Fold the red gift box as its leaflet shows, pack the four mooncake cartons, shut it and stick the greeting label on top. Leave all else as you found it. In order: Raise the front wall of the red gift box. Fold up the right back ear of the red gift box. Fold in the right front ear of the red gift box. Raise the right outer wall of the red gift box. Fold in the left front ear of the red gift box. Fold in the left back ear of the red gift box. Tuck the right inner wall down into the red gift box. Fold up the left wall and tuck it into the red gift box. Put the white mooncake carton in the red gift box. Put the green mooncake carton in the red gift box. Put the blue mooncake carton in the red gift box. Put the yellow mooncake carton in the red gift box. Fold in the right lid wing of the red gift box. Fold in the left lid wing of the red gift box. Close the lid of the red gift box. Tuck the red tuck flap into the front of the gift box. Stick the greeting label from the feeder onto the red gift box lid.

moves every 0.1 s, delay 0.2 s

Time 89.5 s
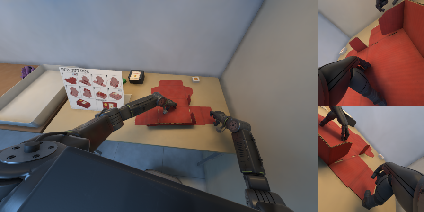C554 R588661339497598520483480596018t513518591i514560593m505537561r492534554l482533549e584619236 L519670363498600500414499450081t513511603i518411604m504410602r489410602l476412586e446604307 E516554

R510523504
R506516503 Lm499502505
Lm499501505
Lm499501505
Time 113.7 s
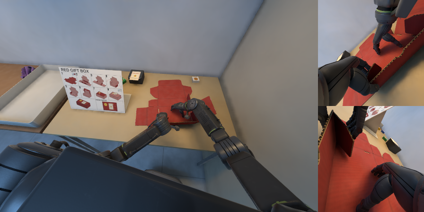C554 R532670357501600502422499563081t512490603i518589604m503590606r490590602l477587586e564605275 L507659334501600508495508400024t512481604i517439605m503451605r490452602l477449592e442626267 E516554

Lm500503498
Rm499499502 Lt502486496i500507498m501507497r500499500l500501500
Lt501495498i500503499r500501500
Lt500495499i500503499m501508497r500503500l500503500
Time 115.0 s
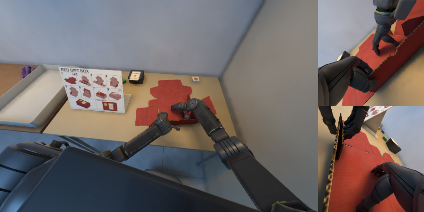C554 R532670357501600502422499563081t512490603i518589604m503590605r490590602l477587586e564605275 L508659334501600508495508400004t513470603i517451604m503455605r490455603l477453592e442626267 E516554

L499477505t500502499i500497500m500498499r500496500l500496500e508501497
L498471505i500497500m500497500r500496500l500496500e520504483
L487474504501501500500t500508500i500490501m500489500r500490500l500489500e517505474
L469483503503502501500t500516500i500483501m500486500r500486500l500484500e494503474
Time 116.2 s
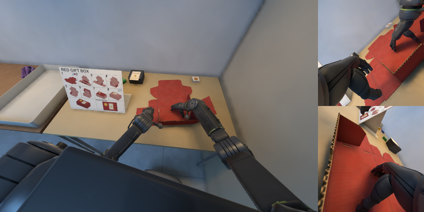C554 R532670357501600502422500563081t512490603i518589604m503590605r490590602l477587586e564605275 L487647335502599515490515402053t512493604i517428605m503428605r489428602l477426592e431625256 E516554

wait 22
Rm500498504
hold
hold
hold
hold
Rm499498502
hold
hold
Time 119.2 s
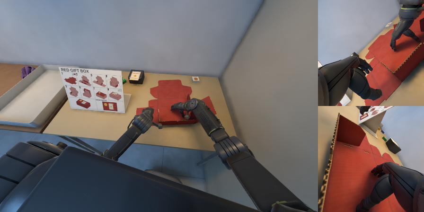C554 R532670357501600502422499563081t512490603i518589604m504590606r490590602l477587586e564605275 L487647335502599515490515402053t512493604i517428605m503428605r489427602l477426591e430625255 E516554

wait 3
Lt500501501i500498501m500503499
Lt500506501i499493501m501517493r500508499l500504501
Lt500512501i497488500m501530479r501527487l503521499
Rm499497502 Lt500515499i496487498m502531466r502538467l506540483
Lt500511498i496491498m502519466r502528460l505536466
Lr501513470l502519463
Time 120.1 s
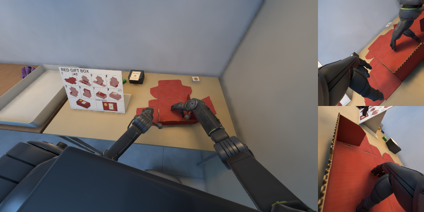C554 R532670357501600502422499563081t512490603i518589604m503590605r490590602l477587586e564605275 L487647335502599515490515402055t512502605i516418606m503452592r490446596l479439592e430625255 E516554

Lm500501491l500503475
Lm500500497r500500497l500500491
Lr500500496l501500496
Lr500500498
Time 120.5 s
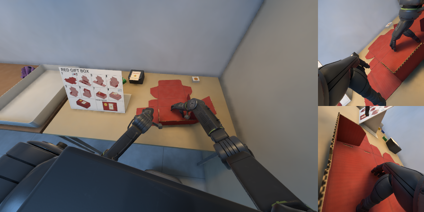C554 R532670357501600502422500563081t512490603i518589604m503590604r490590602l477587586e564605275 L487647335502599515490515402059t512510603i512413604m505464563r491467560l482468553e430625255 E516554

Rm500497504 Lr500500498
Lr500500499
hold
L500503506500502500500t500493501i500503501r500499498
L498507517501508500500t500489498i500508498
L496512530501515501500t500486493i500512493
L494515540502520501500t500487487i500512488
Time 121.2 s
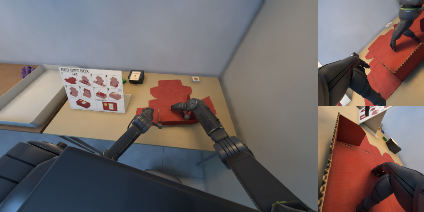C554 R532670357501600502422500563081t512490603i518589604m504590605r490590602l477587586e564605275 L487647335502599515489515402058t512509604i512413605m505464563r491467556l482468550e430625255 E516554

L493516544502523501500t500490489i500510488
L493516546502524501500t500497499i500503500m500500499l500499499
L493516546502524501500t500490499i501510499m500500498r500500498l500500498
L493516546503524501500t500499498i500500499m500499500r500501500l500499500
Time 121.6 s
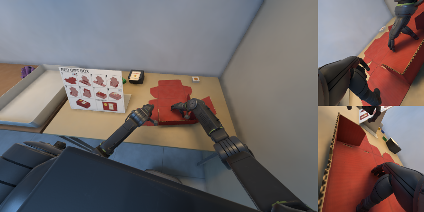C554 R532670357501600502422500563081t512490603i518589604m504590605r490590602l477587586e564605275 L486652345503599517470517406032t513492593i513429594m505464563r491466555l482468550e424622265 E516554

Rm499498503 L493516546503524500500t500493497i501507496m500500499r500500499l500500499
L493516546503523500500t501489496i502511495m500500497r500500498l500499498
L493516546503523500500t500503499i500497498m500500501r500500501l500500501
L492516546503523501500t500506499i499494499m500500502
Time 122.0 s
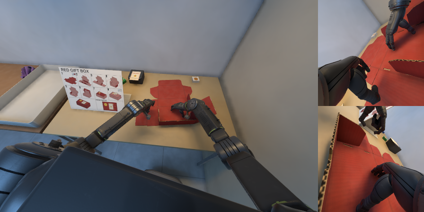C554 R532670357501600502422499563081t512490603i518589604m504590605r490590602l477587586e564605275 L484657359506598518446518418025t513486592i513434593m505463562r492466555l482467549e417615279 E516554

L491517545503522501500r500500502l500500501
L491523540502518501500l500500501
L493527531502513500500
L496522520
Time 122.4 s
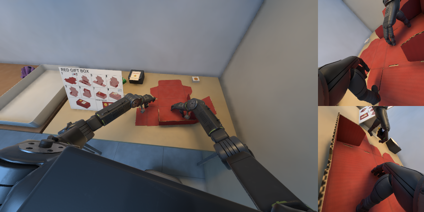C554 R532670357501600502422499563081t512490603i518589604m504590605r490590602l477587586e564605275 L483662372510598518426519436027t513488591i513433591m505463562r492466555l482467550e417605295 E516554

hold
hold
hold
Rm498499503
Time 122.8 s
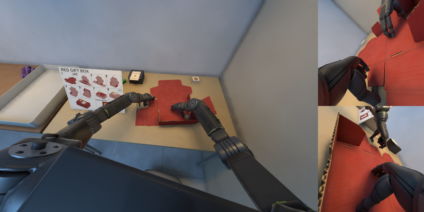C554 R532670357501600502422499563081t512490603i518589604m504589605r490590602l477587586e564605275 L481669380512598519419521445028t513489590i513433591m505463563r492466556l482467550e423603301 E516554

hold
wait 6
L501506502500501501500
L501510502499501501500
L502513502
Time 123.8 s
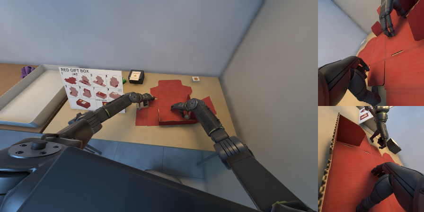C554 R532670357501600502422499563081t512490603i518589604m503589605r490590602l477587586e564605275 L481669380512597519419521445028t513489590i513433591m505463563r492466556l482467550e424603302 E516554

R502516497494501496500m499500503 L502514502499500501500
L504511502
L506507502
L507506502
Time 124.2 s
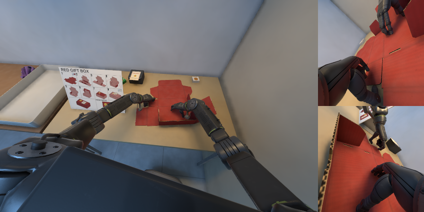C554 R532670357501600502422499563081t512490603i518589604m503589605r490590602l477587586e564605275 L482672380511598518418520446028t513489590i513433591m505463563r492466556l482467550e426604302 E516554

L508505502500500499500
L507500501504501494500t502501500
L504494500508501488500
L503488500511500484500t503500500
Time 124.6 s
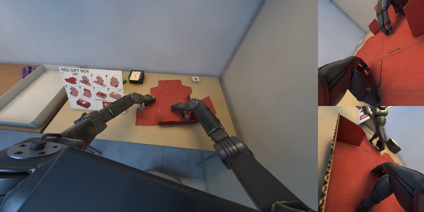C554 R532670357500600502423499563081t512490603i518589604m503590605r490590602l477587586e564605275 L483673381511598518418519446028t511489590i513433591m505463563r492466556l482467550e428604303 E516554

L504484501512498483500t504499500
L507479502510497486500
L513476502508495490500t505498500
L522473503504494494500
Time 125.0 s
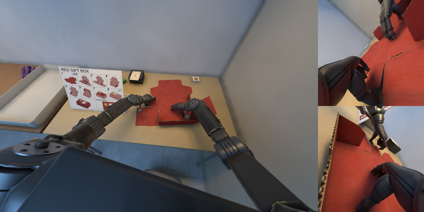C554 R533670357500600502423499563081t512490603i518589604m504589606r490590602l477587586e565605275 L485669380524593527422536449030t511490591i513433591m505463563r492466556l482467550e427608297 E516554

L532474504502493497500t506497499
L541479504499494500500
R502516498 L548486504496494502500t507496499
Rm501502502 L552497505494493505500t509498499
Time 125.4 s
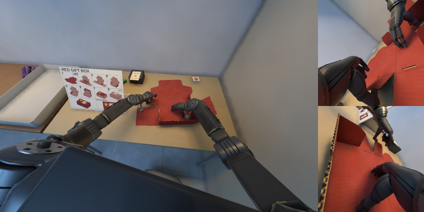C554 R533670357501600502423499564081t512490603i518589604m502589606r490590602l477587586e565605275 L489660382529589535428545447030t509491591i513433591m505463563r492466556l482467550e423608296 E516554

Rm501502502 L547501508492491507500
Rm500501502 L542511507491491509500
L539520507490491510500t500501500
L534528506492492509500t499501500
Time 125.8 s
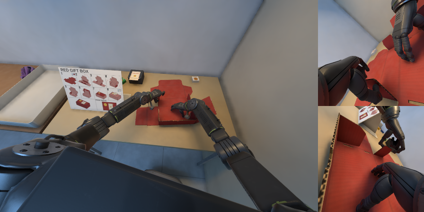C554 R532670357500600502423499563081t512490603i518589604m503590605r490590602l477587586e564605274 L503657382523592532430538440027t517487590i513433591m505463563r492466556l482467550e432609298 E516554

L529534505494493506500t498501500
L520529503497495504500t498501500
Rm500500502 Lt497501500
hold
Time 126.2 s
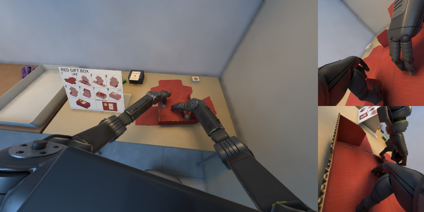C554 R532670357500600502423499564081t512490603i518589604m503590605r490590602l477587586e564605275 L514665383512596524433526431027t516488590i513433591m505463563r492466556l482467550e450610300 E516554

Lt498501500
hold
Lt499501500
Rm500500503
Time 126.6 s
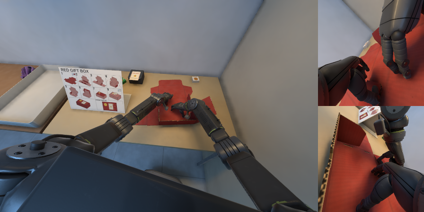C554 R532670357500600502423499564081t512490603i518589604m503590605r490590602l477587586e564605275 L517669383509597524434524429028t514489590i513433591m505463563r492466556l482467550e455610300 E516554

hold
L499503501
hold
hold
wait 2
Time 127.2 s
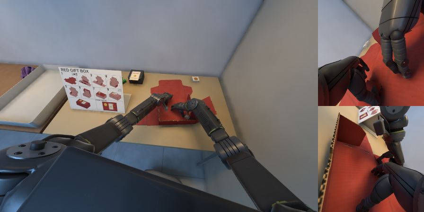C554 R532670357500600502423499564081t512490603i518589604m503590605r490590602l477587586e564605275 L517669383509597524434524429029t513489590i513433591m505463563r492466556l482467550e455610300 E516554

hold
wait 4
Rm500500504 L491486501501503499500
L481472501502506498500
L467466500503508497500t501500500
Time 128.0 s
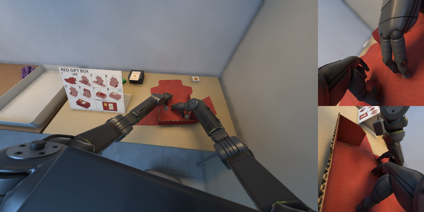C554 R532670357500600502423499564081t512490603i518589604m503590605r490590602l477587586e564605275 L517669383509597524434524429029t513489590i513433591m505463563r492466556l482467550e455610300 E516554

L459471499503509496500
L459483499502511498500
Rm500500502 L466492502500514501500
L476499505497517505500
